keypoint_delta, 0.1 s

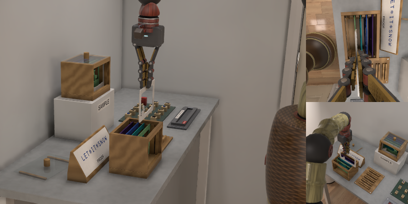R -8 387 1530, 0 100 1, -96 -1 29, 2. Base. Camera 663, 1 28 96, 100 -3 0

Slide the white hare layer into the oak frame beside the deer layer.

R508505467497500501505500498 B500500500
